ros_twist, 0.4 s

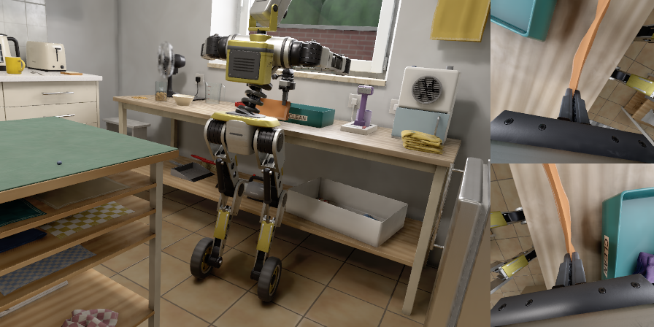R 401 -25 897, 0 0 -100, 100 -4 0, 2. L 409 130 897, 0 0 -100, -100 -3 0, 2. Base. Camera -1526 -616 1121, 89 36 -28, 40 -91 8

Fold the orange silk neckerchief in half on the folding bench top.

right_twist: {linear: {x: -0.001, y: 0.001, z: 0.002}, angular: {x: 0.00, y: 0.00, z: 0.00}}
right_gripper: {position: 0.000}
left_twist: {linear: {x: 0.000, y: 0.001, z: 0.001}, angular: {x: 0.00, y: 0.00, z: 0.00}}
left_gripper: {position: 0.005}
cmd_vel: {linear: {x: 0.010, y: 0.000}, angular: {z: -0.313}}
